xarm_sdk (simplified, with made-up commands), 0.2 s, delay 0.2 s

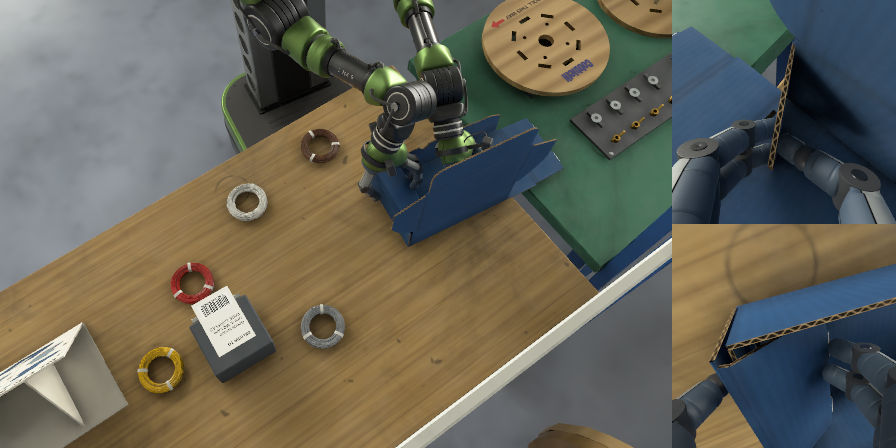R 634 -65 48, 22 15 -96, 11 98 18, 64, tips 0 -40 145, 12 44 146, -12 39 146. L 703 119 25, 55 41 -73, 60 -80 1, 0, tips 0 1 142, 12 -12 145, -12 -13 145. Base. Camera 1121 -450 1217, -36 19 -91, 45 89 0
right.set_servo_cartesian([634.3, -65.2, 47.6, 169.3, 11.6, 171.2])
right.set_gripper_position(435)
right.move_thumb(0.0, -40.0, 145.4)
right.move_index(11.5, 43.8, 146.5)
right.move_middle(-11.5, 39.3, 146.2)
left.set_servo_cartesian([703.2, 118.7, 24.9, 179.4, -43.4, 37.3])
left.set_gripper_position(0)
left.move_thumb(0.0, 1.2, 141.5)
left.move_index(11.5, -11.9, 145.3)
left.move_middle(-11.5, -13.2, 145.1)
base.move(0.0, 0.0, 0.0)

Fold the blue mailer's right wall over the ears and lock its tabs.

right.set_servo_cartesian([645.8, -72.0, 37.0, 171.1, 9.9, 179.4])
right.set_gripper_position(341)
right.move_thumb(0.0, -34.2, 145.4)
right.move_index(11.5, 34.5, 146.6)
right.move_middle(-11.5, 32.3, 146.3)
left.set_servo_cartesian([699.0, 120.6, 6.0, 179.5, -42.1, 37.4])
left.move_thumb(0.0, -13.4, 133.4)
left.move_index(11.5, 1.4, 138.8)
left.move_middle(-11.5, 4.6, 138.5)
base.move(0.0, -0.1, 0.0)
